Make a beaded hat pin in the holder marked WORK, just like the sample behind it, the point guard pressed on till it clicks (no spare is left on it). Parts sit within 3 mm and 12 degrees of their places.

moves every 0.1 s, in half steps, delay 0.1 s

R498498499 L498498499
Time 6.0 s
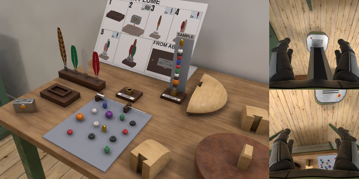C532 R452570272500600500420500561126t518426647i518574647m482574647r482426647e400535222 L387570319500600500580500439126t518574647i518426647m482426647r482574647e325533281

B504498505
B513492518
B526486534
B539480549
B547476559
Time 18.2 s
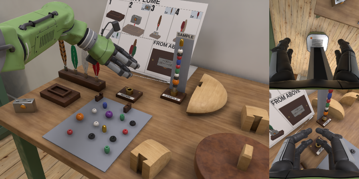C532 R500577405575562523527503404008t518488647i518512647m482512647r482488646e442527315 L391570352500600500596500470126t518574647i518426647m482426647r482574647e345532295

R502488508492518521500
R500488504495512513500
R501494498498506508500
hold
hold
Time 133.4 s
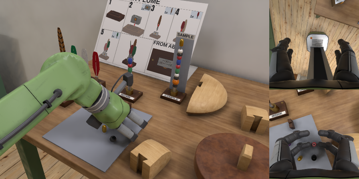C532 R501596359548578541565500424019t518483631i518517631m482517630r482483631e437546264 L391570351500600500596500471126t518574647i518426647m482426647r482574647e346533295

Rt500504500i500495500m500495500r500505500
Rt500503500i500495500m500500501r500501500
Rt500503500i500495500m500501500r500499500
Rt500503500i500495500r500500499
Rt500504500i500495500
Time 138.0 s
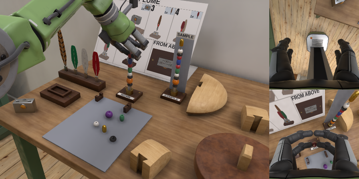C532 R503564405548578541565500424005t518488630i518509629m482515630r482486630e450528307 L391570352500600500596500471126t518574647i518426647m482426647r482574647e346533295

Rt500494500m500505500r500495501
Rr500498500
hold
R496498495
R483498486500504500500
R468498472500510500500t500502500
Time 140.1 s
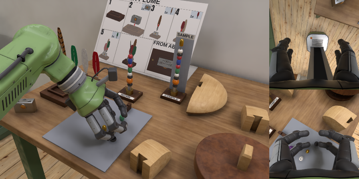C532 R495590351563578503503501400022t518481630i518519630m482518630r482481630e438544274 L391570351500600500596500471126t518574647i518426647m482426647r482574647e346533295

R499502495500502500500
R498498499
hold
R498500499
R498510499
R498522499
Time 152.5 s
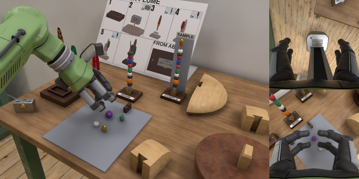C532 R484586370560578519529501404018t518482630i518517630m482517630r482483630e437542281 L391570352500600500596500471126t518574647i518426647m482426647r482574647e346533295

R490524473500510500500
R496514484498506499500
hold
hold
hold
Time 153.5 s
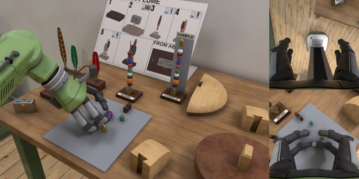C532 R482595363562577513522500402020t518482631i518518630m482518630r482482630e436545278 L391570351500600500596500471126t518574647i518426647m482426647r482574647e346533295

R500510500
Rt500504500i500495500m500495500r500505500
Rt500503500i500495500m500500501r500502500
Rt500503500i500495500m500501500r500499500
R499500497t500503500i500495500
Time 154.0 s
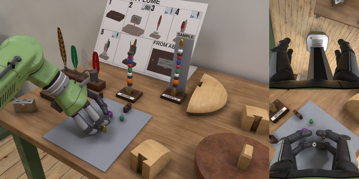C532 R482598364562578514522500402007t518489631i518512631m482514631r482487631e436545278 L391570351500600500596500471126t518574647i518426647m482426647r482574647e346533295

Rt500504500i500495500
Rt500504500i500495500
Rt500504500
R499496497t500500499i500498499m500498499r500502499
R499480497t500501498i500496497m500495498r500505498
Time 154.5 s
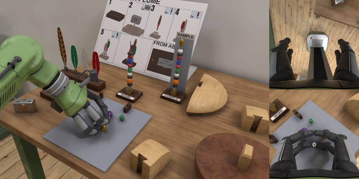C532 R482598363562578514522500402000t518493631i518506631m482515631r482485631e436545278 L391570352500600500596500471126t518574647i518426647m482426647r482574647e346533295

R500460500
R502440504502498501500t500503498i500495497m500495498r500505498
R506424510500496500500i500496498
R514416527500488500500
R525418545500480500500
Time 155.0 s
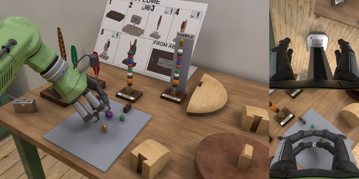C532 R483586364561578515524500403000t518493630i518505630m482513630r482487630e437543278 L391570351500600500596500471126t518574647i518426647m482426647r482574647e346533295

R529420554500476500500
R530422559500476500500
R530424559500474500500
R531424557500474500500
R532424560501474498500
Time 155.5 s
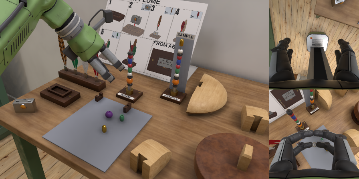C532 R490565379556578527544500410000t518493630i518505630m482513630r482487630e440536289 L391570352500600500596500471126t518574647i518426647m482426647r482574647e346533295

R532430560503474499500
R532446560502478501500
R530464559500484500500
R526482554500488500500
R522492545503490499500
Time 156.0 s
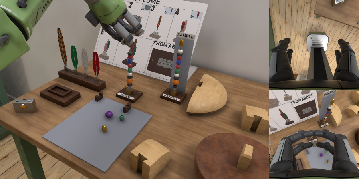C532 R499550395550578538560500420000t518493630i518505630m482513630r482487630e447526303 L391570351500600500596500471126t518574647i518426647m482426647r482574647e346533295

R515498530
R507500516502498501500
R501500505
R500500500
hold
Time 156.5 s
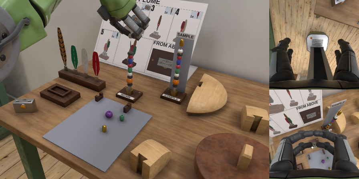C532 R503548405548578540565500424000t518493630i518505630m482513630r482487630e451523309 L391570352500600500596500471126t518574647i518426647m482426647r482574647e346533295

hold
R498502499
R498506499
R498510499
R497512498
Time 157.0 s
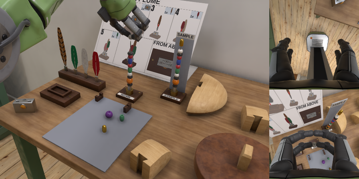C532 R503549405548578541565500424000t518493630i518505630m482513630r482487630e451523309 L391570352500600500596500471126t518574647i518426647m482426647r482574647e346533295

R497512498
R499514497
R499524497
R499530497
R498526499
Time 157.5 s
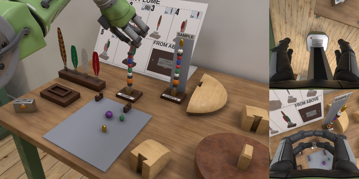C532 R503555405548578541565500424000t518493630i518505630m482513630r482487630e450525308 L391570351500600500596500471126t518574647i518426647m482426647r482574647e346533295

R498518499
hold
hold
R499498497
hold
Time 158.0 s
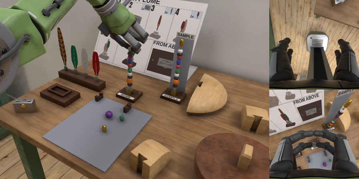C532 R503558405548578541565500424000t518493630i518505630m482513630r482487630e450526308 L391570351500600500596500471126t518574647i518426647m482426647r482574647e346533295

Rt500502499
Rt500498499i500501499m500499499r500501499
Rt500492500i500509500m500504500r500496500
Rt500488501i500514500m500507500r500493500
Ri500513501m500507501
Rt500494500
Rm500502500
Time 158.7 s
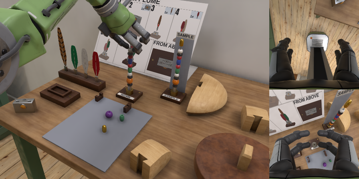C532 R503559405548578541565500424020t518481631i518518630m482519630r482481630e450527307 L391570352500600500596500471126t518574647i518426647m482426647r482574647e346533295

hold
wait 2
R496498495
R485498487
R471498474
R455500458
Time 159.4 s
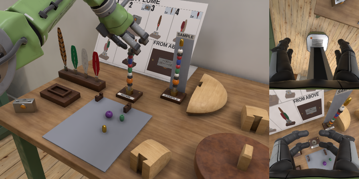C532 R501559403548578541565500424024t518480630i518520631m482520630r482480630e449527306 L391570352500600500596500471126t518574647i518426647m482426647r482574647e346533295

R447508444t500503500i500497500m500498500r500502500
R457528434i500498499
R472550428t500504499i500496498m500496499r500504499
R483566425t500499500i500499500m500500501r500500501
R490568425t500501499i500497499m500497499r500503499
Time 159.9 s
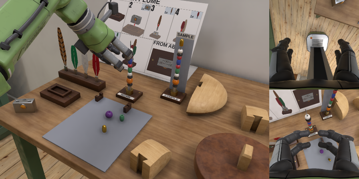C532 R491564389548578541565501424019t518483630i518517630m482518630r482482630e443536291 L391570351500600500596500471126t518574647i518426647m482426647r482574647e346533295

R491568423t500500501i500500501m500499501r500500501
R489568427500500500500t500501500i500498500m500497499r500503499
R490560434t500500501i500501501m500500501r500500501
R490552441
R494544450
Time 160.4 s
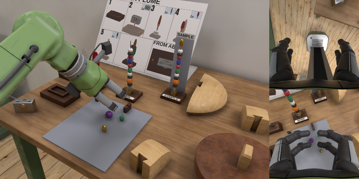C532 R488584368548578541565501424017t518483631i518516630m482516630r482484630e438544270 L391570351500600500596500471126t518574647i518426647m482426647r482574647e346533295

R495534460r500499500
R495524472
R497516482
hold
hold
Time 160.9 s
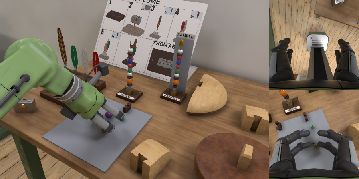C532 R487591360548578541565501424017t518483631i518516631m482516631r482483631e435546261 L391570352500600500596500471126t518574647i518426647m482426647r482574647e346533295

R499498497
hold
R499502497
R499512497
R499522497
R498522499
R498518499
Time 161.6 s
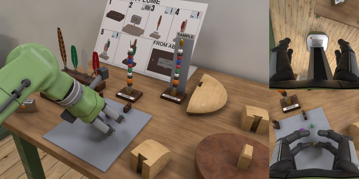C532 R487594360548578541565500424017t518483631i518516631m482516631r482483631e435547261 L391570351500600500596500471126t518574647i518426647m482426647r482574647e346533295

R499514497
R499510497
hold
hold
Rt500503500i500497500m500497500r500503500
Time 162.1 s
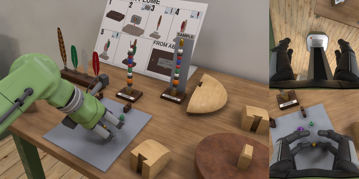C532 R487598360548578541565500424017t518483631i518516631m482516631r482483631e435547261 L391570352500600500596500471126t518574647i518426647m482426647r482574647e346533295

Rt500505500i500495500m500495500r500505500
Rt500505500m500495500
Rt500504500i500495500m500495500r500505500
Rt500503500i500495500m500499500r500501500
Rt500503500i500495500r500500499
Rt500504500i500495500m500500499r500500499
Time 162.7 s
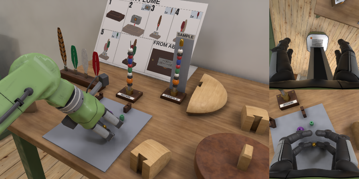C532 R487598360548578541565500424005t518489631i518510631m482512631r482487631e435547261 L391570351500600500596500471126t518574647i518426647m482426647r482574647e346533295

Rt500504500i500495500
Rt500504500
Rt500500499i500499499m500498499r500502499
Rt500501497i500496496m500494497r500505497
Rt500503496i500493495m500491496r500508496
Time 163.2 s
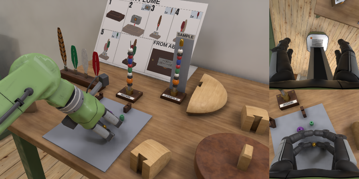C532 R487598360548578541565500424000t518493632i518506631m482513631r482486631e435547261 L391570352500600500596500471126t518574647i518426647m482426647r482574647e346533295

Rt500504497i500492495m500491496r500508496
Ri500493496m500492496
Rt500504498
R498496499
R498480499
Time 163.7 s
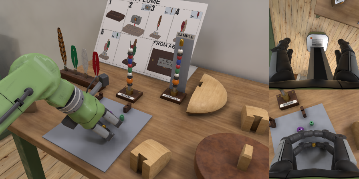C532 R487598360548578541565500424000t518493630i518504629m482511630r482487630e435547261 L391570351500600500596500471126t518574647i518426647m482426647r482574647e346533295

R500460500
R502440504
R505424512
R510418531
R516418548
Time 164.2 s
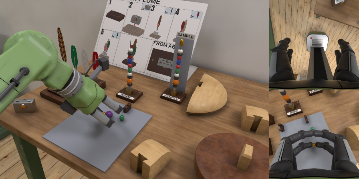C532 R488585362548578541565501424000t518493630i518504629m482511630r482487630e435545262 L391570351500600500596500471126t518574647i518426647m482426647r482574647e346533295

R521420560
R523424564
R522424566
R522424566
R522426566
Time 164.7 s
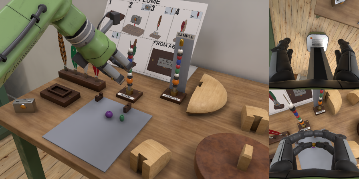C532 R493567376548578541565500424000t518493630i518504629m482511630r482487630e441538281 L391570352500600500596500471126t518574647i518426647m482426647r482574647e346533295

R522430566
R522444566
R522464566
R520482558
R515492546
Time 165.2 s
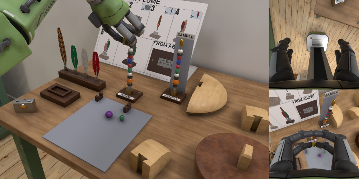C532 R500549396548578540565500424000t518493630i518504629m482511630r482487630e448527302 L391570352500600500596500471126t518574647i518426647m482426647r482574647e346533295

R511498532
R506500517
R501500505
hold
R498498499
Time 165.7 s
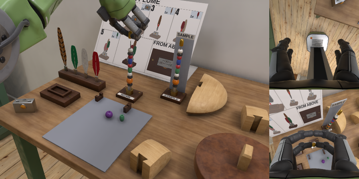C532 R503549404548578541565500424000t518493630i518504629m482511630r482487630e450523309 L391570352500600500596500471126t518574647i518426647m482426647r482574647e346533295

hold
Rt500505497i500492495m500491495r500509495
R501502498t500507495i500489493m500487492r500513493
R501506498t500508495
R501510498
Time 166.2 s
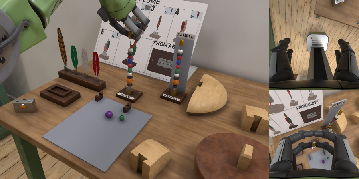C532 R503549405548578541565500424000t518493629i518504629m482510630r482488630e450523309 L391570352500600500596500471126t518574647i518426647m482426647r482574647e346533295

R499512497i500489493r500513493
R499512497
R499512497
R499510497
R498508499
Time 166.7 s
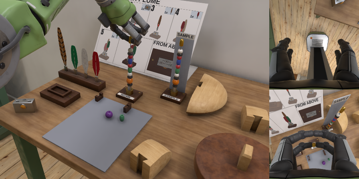C532 R503553405548578541565500424000t518493629i518504629m482510630r482488629e450525308 L391570352500600500596500471126t518574647i518426647m482426647r482574647e346533295

R498508499
R499508497
R499510497
R499512497
hold
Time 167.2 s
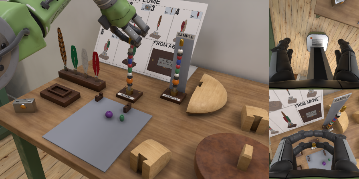C532 R503554405548578541565501424000t518493629i518504629m482510629r482488629e450525308 L391570351500600500596500471126t518574647i518426647m482426647r482574647e346533295

hold
Rm500488494
hold
R501500498
hold
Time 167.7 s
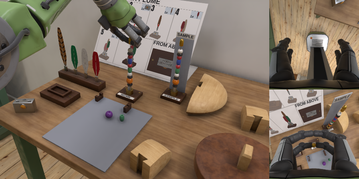C532 R503554405548578541565501424000t518493629i518504629m482510628r482488629e450525308 L391570351500600500596500471126t518574647i518426647m482426647r482574647e346533295

hold
hold
hold
R499498497
hold
hold
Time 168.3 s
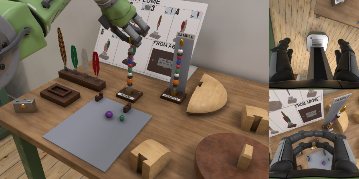C532 R504554405548578541565500424000t518493629i518504629m482510629r482488629e451525308 L391570351500600500596500471126t518574647i518426647m482426647r482574647e346533295

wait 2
Rt500506496i500490493m500489494r500512494
Rt500500498i500499497m500496497r500505497
Rt500491502i500510501m500504501r500497501
Rt500488503i500514502m500508502r500494502
Rt500490503m500508502r500493502
Rt500495500
Rr500498500
